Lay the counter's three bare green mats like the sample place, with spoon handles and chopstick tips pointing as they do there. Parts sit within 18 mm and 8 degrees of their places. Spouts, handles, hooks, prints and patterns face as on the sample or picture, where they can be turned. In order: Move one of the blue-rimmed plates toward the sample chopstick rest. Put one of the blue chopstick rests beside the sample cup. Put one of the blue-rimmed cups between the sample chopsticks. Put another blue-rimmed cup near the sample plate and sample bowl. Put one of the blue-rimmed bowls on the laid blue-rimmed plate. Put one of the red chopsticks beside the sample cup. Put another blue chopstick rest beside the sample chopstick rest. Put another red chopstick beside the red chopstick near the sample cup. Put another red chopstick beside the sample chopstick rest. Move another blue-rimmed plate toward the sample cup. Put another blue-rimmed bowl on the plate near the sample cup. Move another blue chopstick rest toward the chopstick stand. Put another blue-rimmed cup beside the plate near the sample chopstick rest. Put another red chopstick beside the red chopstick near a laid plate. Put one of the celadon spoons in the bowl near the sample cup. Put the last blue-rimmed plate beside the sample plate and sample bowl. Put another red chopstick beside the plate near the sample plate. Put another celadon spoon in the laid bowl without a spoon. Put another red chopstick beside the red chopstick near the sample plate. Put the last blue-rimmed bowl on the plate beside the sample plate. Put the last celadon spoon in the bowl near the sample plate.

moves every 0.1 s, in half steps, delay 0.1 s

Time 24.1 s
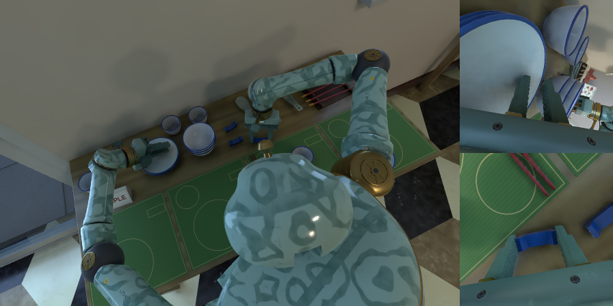C563 R511695356498597475401501510053e582624371 L425687350564557551544418536019e410648253

R518478498500494500500 L481496482
R539476499500488500500 L484486486
R558478498500482500500 L491472490
R576480495500476500500 L493458491
R587484493500472500500 L486456486
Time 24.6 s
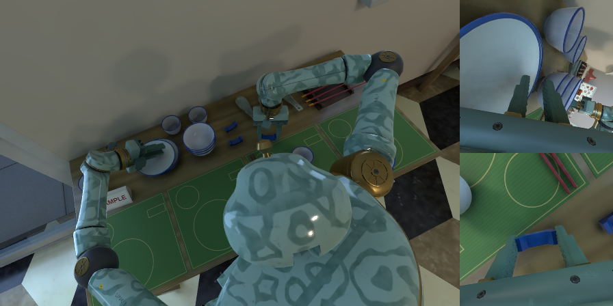C563 R520689356500597475400500500053e590624368 L421684347564557551544418536020e408647250

R594490493501472498500 L467462473
R595492496501472498500 L445474457
R593496495499470497500 L425486443
R591500494499470497500 L419498437
R587502495501472498500 L420514437
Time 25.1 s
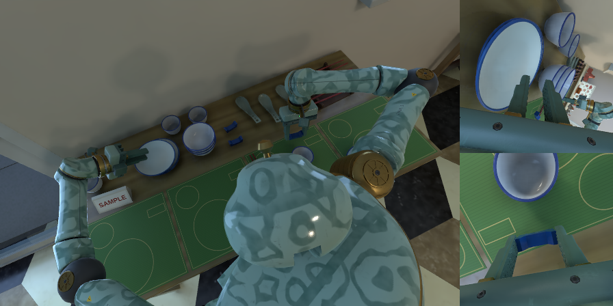C563 R544687355506597476403500475053e610630357 L408677337564557551544418536020e404642244

R576502495501476498500e548534443 L432526446
R554502496500484500500 L456530463
R534502500500490500500 L475528480
R517502500 L490516492
R506502500499498497500
